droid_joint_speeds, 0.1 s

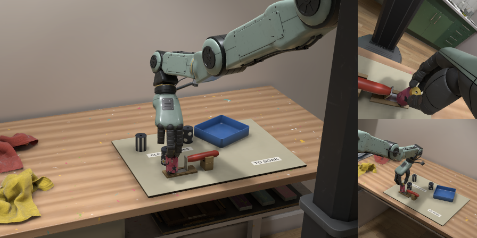R joints -6 51 24 15 -109 -155, 614 88 94, 0 0 -100, -95 31 0, 17, tips 19 36 149, 31 70 150, 8 74 150, -14 52 67. Torso joints 758. Base. Camera -832 725 933, 83 -37 -42, -40 -92 2

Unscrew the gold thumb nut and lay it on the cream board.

[0.00, -0.02, 0.04, 0.00, -0.02, 0.01, 0.85, 0.000, 0.000, 0.000, 0.000, 0.000, 0.000, 0.000, 0.000, 0.000, 0.000, 0.000, 0.000, 0.000, 0.000, 0.000, 0.00]
